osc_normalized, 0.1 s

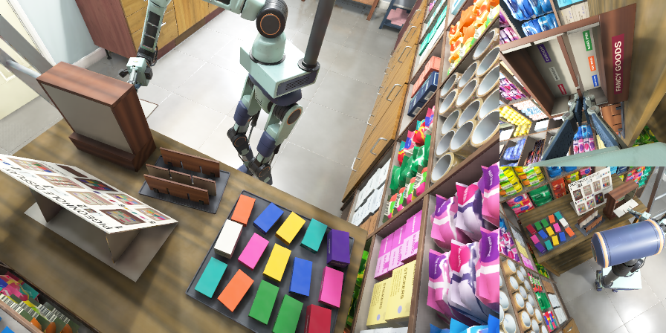R 588 -89 994, 53 85 0, 0 0 -100, 5. Base. Camera 639 775 1656, -35 -46 -82, -85 52 7

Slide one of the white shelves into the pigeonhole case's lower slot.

[0.007, 0.006, 0.000, 0.000, 0.000, 0.000, 1.00, 0.000, 0.000, 0.000]
